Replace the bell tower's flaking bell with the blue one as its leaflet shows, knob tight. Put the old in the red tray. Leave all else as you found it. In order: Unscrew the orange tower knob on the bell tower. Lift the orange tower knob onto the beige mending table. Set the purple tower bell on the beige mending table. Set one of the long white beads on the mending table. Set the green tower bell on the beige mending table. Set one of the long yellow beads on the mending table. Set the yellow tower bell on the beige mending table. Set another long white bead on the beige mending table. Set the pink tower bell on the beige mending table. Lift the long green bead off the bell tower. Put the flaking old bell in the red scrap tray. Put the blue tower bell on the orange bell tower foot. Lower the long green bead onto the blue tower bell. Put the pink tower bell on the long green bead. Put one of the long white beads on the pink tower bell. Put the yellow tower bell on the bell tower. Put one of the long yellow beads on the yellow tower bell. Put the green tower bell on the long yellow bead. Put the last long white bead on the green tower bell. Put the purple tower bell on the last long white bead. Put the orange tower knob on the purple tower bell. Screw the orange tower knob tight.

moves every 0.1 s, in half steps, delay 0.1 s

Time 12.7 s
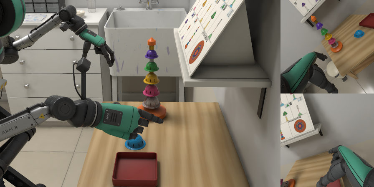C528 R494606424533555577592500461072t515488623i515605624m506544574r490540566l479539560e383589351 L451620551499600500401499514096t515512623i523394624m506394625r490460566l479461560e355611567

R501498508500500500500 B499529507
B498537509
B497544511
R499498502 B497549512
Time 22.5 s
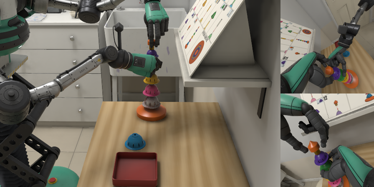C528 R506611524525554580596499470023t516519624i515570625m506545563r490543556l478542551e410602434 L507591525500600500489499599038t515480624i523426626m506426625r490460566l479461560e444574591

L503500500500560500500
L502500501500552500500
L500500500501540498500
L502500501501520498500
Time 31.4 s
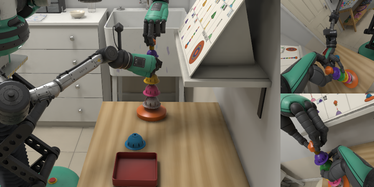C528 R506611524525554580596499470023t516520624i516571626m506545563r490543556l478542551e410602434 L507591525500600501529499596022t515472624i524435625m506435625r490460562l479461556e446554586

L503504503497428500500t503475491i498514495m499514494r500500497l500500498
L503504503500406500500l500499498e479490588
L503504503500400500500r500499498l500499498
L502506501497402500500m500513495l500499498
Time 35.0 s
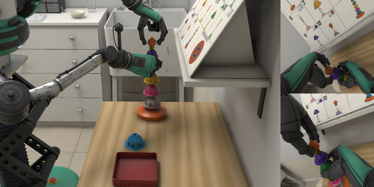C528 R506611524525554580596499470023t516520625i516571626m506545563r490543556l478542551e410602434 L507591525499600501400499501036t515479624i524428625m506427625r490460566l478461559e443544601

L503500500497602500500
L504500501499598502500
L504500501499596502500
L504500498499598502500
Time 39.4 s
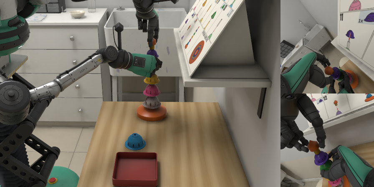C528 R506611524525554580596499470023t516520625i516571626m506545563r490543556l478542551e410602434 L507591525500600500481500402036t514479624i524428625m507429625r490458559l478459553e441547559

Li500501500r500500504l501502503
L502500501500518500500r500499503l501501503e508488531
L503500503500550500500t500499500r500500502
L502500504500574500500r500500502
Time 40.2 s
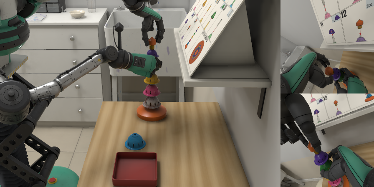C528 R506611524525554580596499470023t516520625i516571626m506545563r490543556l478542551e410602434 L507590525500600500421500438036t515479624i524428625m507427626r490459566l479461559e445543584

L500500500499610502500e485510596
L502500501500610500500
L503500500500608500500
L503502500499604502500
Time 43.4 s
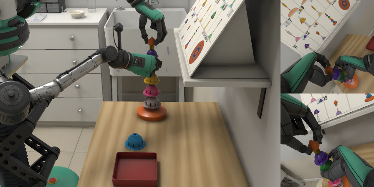C528 R506611524525554580595499470023t516520625i516571626m506545563r490543556l478542551e410602434 L506590525500600499405500530021t516471624i523434625m505435625r490458556l478458551e441546607

L504504501502388501500
L504504501503388500500e514492390
L504504501503388500500
L503504500502394501500
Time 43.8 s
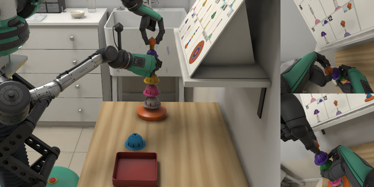C528 R506611524525554580595499470023t516520625i516571626m506545563r490543556l478542551e410602434 L507590525500600499413499450021t515472624i523435624m505436625r490458556l478458551e445543589

L502504501502404501500e489512387
L502504501502418501500t501483495i499507498m501509497
L500502500502444501500t500496499i500502499m500502499
L500502500502470501500t501501500i500499500m500499500
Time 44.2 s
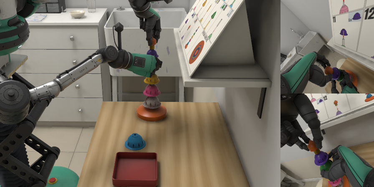C528 R506611524525554580596499470023t516520625i516571626m506545563r490543556l478542551e410602434 L507590525500600499468499405022t515472624i523435624m505435625r490458556l478458551e443545565

L500502500500488500500t501501500i500498500m499499500
L500502500500496500500t501502500i500498500m500499500
Lt501502500i500498500m500498500
Lt500505500i500495500m500495500r500501502l500501501
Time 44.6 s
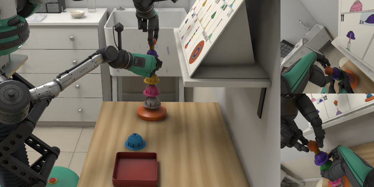C528 R506611524525554580596499470023t516520625i516571626m506545563r490543556l478542551e410602434 L507590525500600500481500402026t515474624i523433625m505433625r490458556l478458551e441546559

Lm500495500r501503503l501503503
Lm501496500r500501506l500501504
Li500499501r500501504l500501503
Lr500500503l501500506
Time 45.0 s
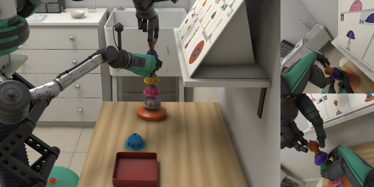C528 R506611524525554580596499470023t516520625i516571626m506545563r490543556l478542551e410602434 L507590525500600500481500402036t515479624i524428625m505428625r490460559l478460553e441546559

L503500500500510500500r500500502
L504500501500542500500r500500502
L502498504500570500500r500500502
L500498506500586500500r500500502e516478607
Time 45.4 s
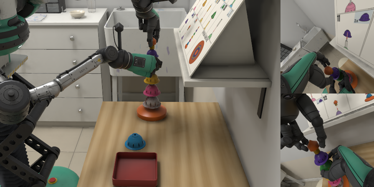C528 R506611524525554581596499470023t516520625i516571626m506545563r490543556l478542551e410602434 L507590525500600500468500405037t515479624i524428626m506428625r490460563l479461559e443546564

L500500503502598501500r500500502
R500512500 L500502500502606501500
L501500498500610500500e491500611
Rt499521495i502480494 L502500501499610502500
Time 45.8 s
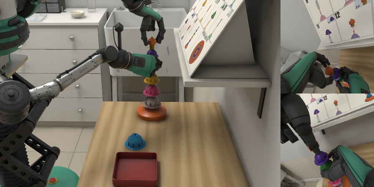C528 R506611524525554581596499470023t516520625i516571626m506545563r490543556l478542551e410602434 L507590525500600501413500450037t515479624i524428626m506428625r490460566l479460559e445543588

L502500501499610502500e482518591
L503500500499608502500
L501500498499604502500
L503500500499600502500
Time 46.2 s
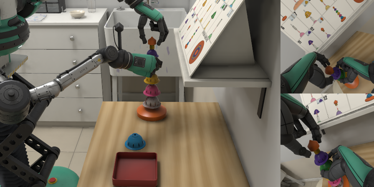C528 R506611524525554580596499470023t516520625i517571625m506545563r490543556l478542551e410602434 L507590525500600501405499531037t515479624i524428626m506428625r490460566l479460559e442546607

L504500501497598500500e499530510
L503500500497596500500
L503500500499598502500
L504500498499600502500t500499501i500502500m500501501
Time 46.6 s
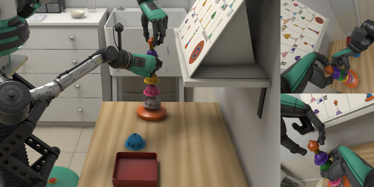C528 R506612524525554580596499470023t516520625i517571625m506545563r490543556l478542551e410602434 L507590525500600501451499587037t515479624i524428626m506428625r490460566l479460559e442553609

L501500498499590502500t500496501i500505500m500504501
L501500498500578500500i500505500m500505500
L501502498503572500500t500494500i500506500m500506500
L500500500502558501500t500494500i500501500m500506500
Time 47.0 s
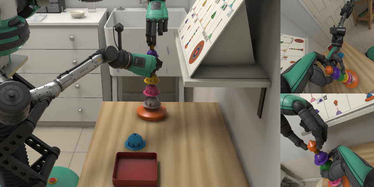C528 R506612524525554580596499470023t516520625i517570625m506545563r490543556l478542551e410602434 L507590525500600500516500599030t515476625i524431626m506431626r490460566l479460559e446556592

L500500500500538500500t500494500m500501500
L502500501501518498500t500497499i500503499m500502499
L499500502503506500500t501486496i499509498m500507497r500500498l500500499
L500500500t502478492i498513496m500512495r500500497l500500497
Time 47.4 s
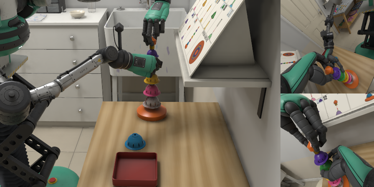C528 R506612524525554580596499470023t516520625i517570625m506545563r490543556l478542551e410602434 L507590525500600499545500589025t515473625i524433626m506433626r490460566l479460559e446552575

Lt502475491i498513496m500513494
L502500501500486500500t503474490i498513496m499513494r500500497
L502500501500466500500t503473490r500500497l501500498e504516583
L502502501498454499500i498513496l501499498
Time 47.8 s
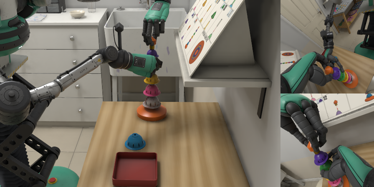C528 R506612524525554581596499470023t516520625i517570625m506545563r490543556l478542551e410602434 L507590525500600501542500591022t515472624i524435625m506435625r490460562l479460557e446552578

L502502501497450500500i498514496r500500497l501499498
L502502501499446502500m500513495l500500498
L503504500500426500500r500499497l500500498e483502583
L503504500498406499500
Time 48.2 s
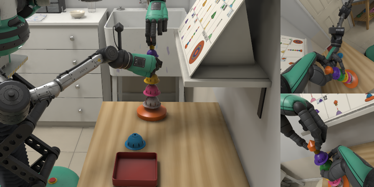C528 R506612524525554580596499470023t516520625i517570625m506545563r490543556l478542551e410602434 L507590525500600500507500600021t515471624i524435625m505435625r490460559l479460554e445556595

L502504501498400499500t502473490l500499498
L502504501497402500500
L503504500497402500500r499499499e490456518
L504506501500404500500e497466497
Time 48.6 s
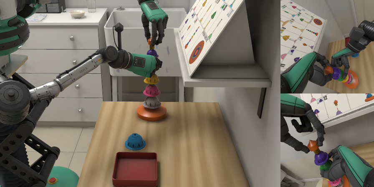C528 R506612524525554580596499470023t516520625i517571625m506545563r490543556l478542551e410602434 L507590525500600500439500580021t515471624i524435625m506435625r490459557l479459552e441552610

L504506501500402500500
L504504501500394500500r500498499l500499499
L504504501502390501500
L504504501502388501500e516480411
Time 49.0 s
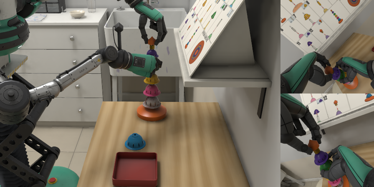C528 R506612524525554580596499470023t516520625i517571625m506545563r490543556l478542551e410602434 L506590525500600499401500517021t515471624i524435625m506435625r490458556l478459551e442545605

L504504501502388501500
L504504501503388500500
L503504503502392501500e501506387
L502504501502400501500
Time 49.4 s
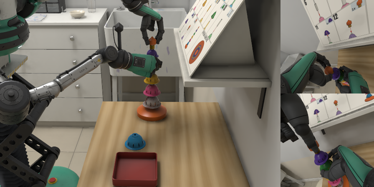C528 R506612524525554580595499470023t516520625i517571625m506545563r490543556l478542551e410602434 L507590525500600499421500438021t514472624i524436625m506435625r490457556l478458551e445543584

L502502501502410501500t502478493i499511497m500510496
L500502500502436501500t501491498i500504499m500504499
L500502500502462501500t501500500i500499500m500499500
L499502502500482503500t501501500i499498500m500499500
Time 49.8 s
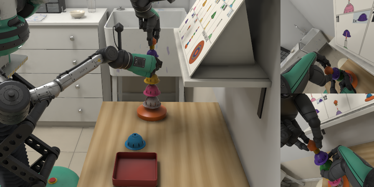C528 R506612524525554580596499470023t516520625i517571625m506545563r490543556l478542551e410602434 L507590525501600500474500404022t513472624i524436625m506435625r490457556l478458551e442546563

Lt501501500i499498500m500499500
L500502500500500500500t500502500i500498500m500498500
Lt500505500i500495500m500495500r500501501l500500501
L502500501t501505500i500494500m500494500r500502504l500502504
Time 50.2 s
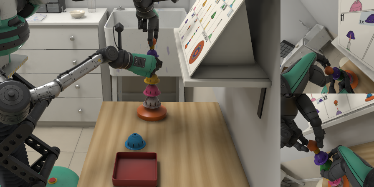C528 R506612524525554580596499470023t516520625i517571625m506545563r490543556l478542551e410602434 L507590525500600500481500402027t514475624i524433626m506433625r490457556l478458551e441547559

Lm500496500r500501503l500501503
Lt501501500i500498500r500501506l500501504
Lm501500500
L503500500500504500500i500501500l501502504
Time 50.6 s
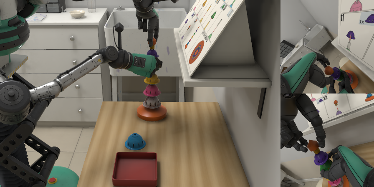C528 R506612524525554580596499470023t516520625i517571625m506545563r490543556l478542551e410602434 L507590525500600500481500402037t515479624i524427626m506428625r490458560l478459554e441546559

L503500500500530500500r500500502
L502500501500562500500r500500502l501501503e520480586
L502500504500582500500r500500502
L502500504500596500500
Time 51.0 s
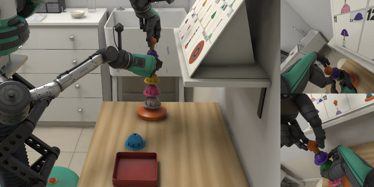C528 R506612524525554581596499470023t516520625i517571625m506545563r490543556l478542551e410602434 L507590525500600500459500409036t515479624i524428626m507428625r490459564l479461558e444545568

L500500500502606501500r500501501e501488612
L500500500502608501500
L500500500499610502500
L502500501499610502500e483516596
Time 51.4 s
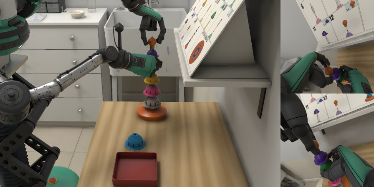C528 R506612524525554580596499470023t516520625i517571625m506545563r490543556l478542551e410602434 L507590525500600501407500464036t515479624i524428626m507428625r490460566l479461559e444542592

L502500501499608502500
L501500498499606502500
L503500500499602502500
L503500500497598500500e498530514
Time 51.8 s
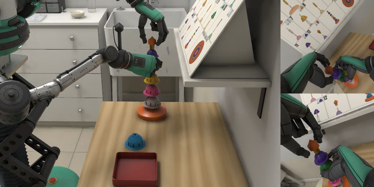C528 R506612524525554580596499470023t516520625i517571625m506545563r490543556l478542551e410602434 L507590525500600501410499543036t515479624i524428626m507428625r490460566l479461559e441547608

L503500500497596500500
L503500500499598502500
L504500498499600502500
L503500497499594502500t500495500i500506500m500505500
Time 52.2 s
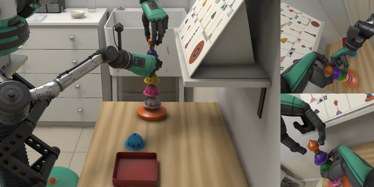C528 R506612524525554580595499470023t516520625i517571625m506545563r490543556l478542551e410602434 L507590526500600501463499593036t515479624i524428626m507428625r490460566l479461559e442554607

L501500498500582500500
L501502498501574498500t500495500i500506500m500505500
L500500500500562500500t500496500i500501500m500506500
L500500500502542501500t500496500
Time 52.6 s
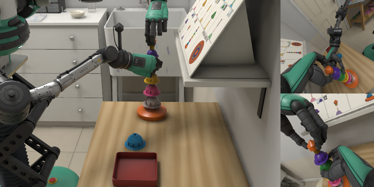C528 R506612524525554580595499470023t516520625i517571625m506545563r490543556l478542551e410602434 L507590525500600500526500597027t515474624i524432626m507432626r490460566l479461559e446555588

L502500501503524500500t500497499i500504499m500502499
Lt501486496i499509498m499506497r500500498l500500499
Lt501476492i498513496m499511495r500500497l500500497
L502500501500500500500t502475491i498513496m499512495l501500497
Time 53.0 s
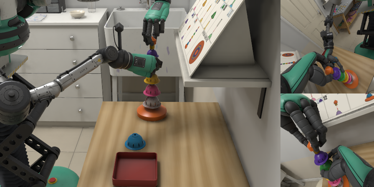C528 R506612524525554580596499470023t517520625i517571625m506545563r490543556l478542551e410602434 L507590525500600500546500589024t516473624i524434625m506434625r490460565l479461559e445551574

L502500501500492500500t501482494i499510497m500509496r500500497
L503500500500472500500r500500497l501499498e505514571
L502502501500458500500l501500498
L500502503500452500500t501479493i498511497m500510496r500500497l500500498
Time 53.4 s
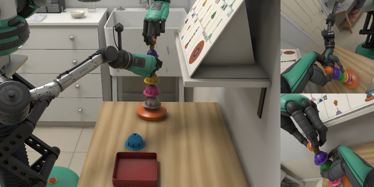C528 R506612524525554580596499470023t517520625i517571625m506545563r490543556l478542551e410602434 L507590525500600500538500593022t515472624i525435625m506435625r490460562l479461556e446553581

L502502501498452499500t502476492i497513496m500512495l500500498
L503504500498434499500t503474491m500513495r500499497l500500498e487506582
L503504503500410500500t503475491l500499498
L503504503497400500500m499512495
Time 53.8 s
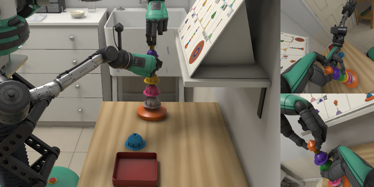C528 R506612524525554580596499470023t516520625i517571625m506545563r490543556l478542551e410602434 L507590525500600501498499600022t514472624i524435625m507435625r490460559l479460553e445555598

L503504503497402500500t503474491m499513495r499499499e480470557
L503504503500404500500l500499499
L504504501500404500500i498514496r500499499
L504504501500402500500
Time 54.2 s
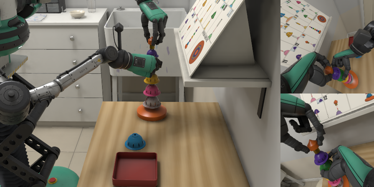C528 R506612524525554580596499470023t517520625i517571625m506545563r490543556l478542551e410602434 L507590525500600500431500573021t514471624i524435625m506435625r490459557l479459552e441549610

L503504503500396500500
L504504501500392500500r499499499l500499500
L504504501501390498500
L504504501503388500500
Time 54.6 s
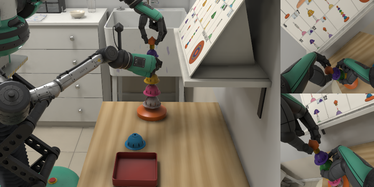C528 R506612524525554580596499470023t517520625i517571625m506545563r490543556l478542551e410602434 L507590525500600499400500505021t514472624i524436625m506435625r490458556l478459551e442543603

L504504501502386501500
L502504501502388501500e503504384
L502504501502398501500
L502504501502406501500t505473490m500512495r500499500
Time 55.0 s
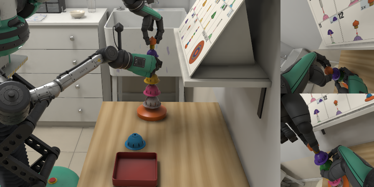C528 R506612524525554580596499470023t516520625i517571625m506545563r490543556l478542551e410602434 L507590525500600499430499429021t514472624i524436625m506435625r489458556l478458551e445543581

L500502500502426501500t503486496i499506498m500506498
L500502500502452501500t501500500i500499500m500501500r500501500
L500502500500476500500t500501500m500499500r500501500
Rt499521495 L500502500500492500500t500501500i500499500m500499500
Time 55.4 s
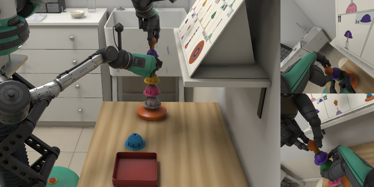C528 R506612524525554580596499470023t517520625i517571625m506545563r490543556l478542551e410602434 L507590525500600500477500403023t514473624i525435625m506434625r490457556l478458551e442546561

Lt500501500i500498500m500498500
Lt500502500i500497500m500497500
Lt501506500i499492500m500494500r500500503l501502502
Lt501505500i499494500r500501504l500501503
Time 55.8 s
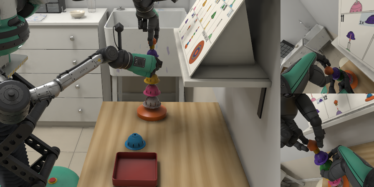C528 R506612524525554580596499470023t517520625i517571625m506545563r490543556l478542551e410602434 L507590525500600500481500402027t514475624i525433626m506432625r490458556l478458551e441546559

Lt501503500i499497500m500497500r501503505l501502505
Lr500501506l500501503
hold
L502500501500518500500r500499503l500500502
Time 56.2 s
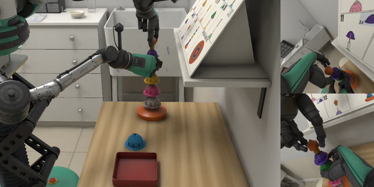C528 R506612524525554580596499470023t517520625i517571625m506545563r490543556l478542551e410602434 L507590525500600500481500402037t514479624i524428626m506427625r490460562l478460556e441546559

L502498501500550500500r500500502
L502498504502574501500e518480595
L502500504502590501500r500500501l500500502
L502500501499602502500e505482610
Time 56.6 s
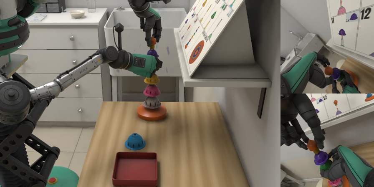C528 R506612524525554580596499470023t517520625i517571625m506545563r490543556l478542551e410602434 L507590525500600500450501413037t515480624i523428626m506427625r490460565l478460558e444544572

L500500500499608502500
L500500500500610500500l501501501
L500500500500610500500e485512596
L502500501499610502500
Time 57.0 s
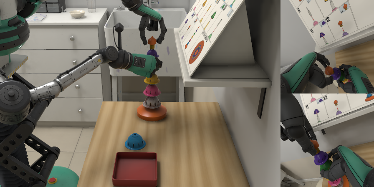C528 R506612524525554580596499470023t517520625i517571625m506545563r490543556l478542551e410602434 L507590525500600500403500476037t515479624i523428626m506427625r490460566l478460559e444543595

L502500501499608502500
L503500500499602502500e489530543
L503500500499598502500
L503500500497598500500
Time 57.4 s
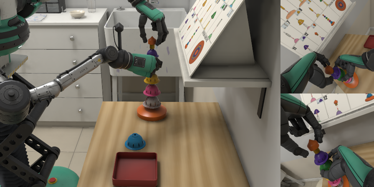C528 R506612524525554580596499470023t517520625i517571625m506545563r490543556l478542551e410602434 L507590525499600501415499553037t515479624i523428626m506427625r490460566l479461560e441548609

L504500498497598500500
L504500498499598502500
L503500500499596502500t500497500i500504500m500504500
L501500498500588500500t500495500i500506500m500505500
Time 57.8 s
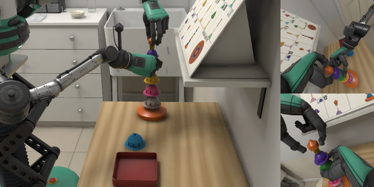C528 R506612524525554580595499470023t517520625i517571625m506545563r490543556l478542551e410602434 L507590526500600501473499596037t515479624i523428626m506427625r490460566l479461560e443555605

L501500498500578500500i500506500m500505500
L501500498502568501500t500496500i500506500m500505500
L500500500502550501500t500496500i500501500m500505500
L500502500501532498500m500505500
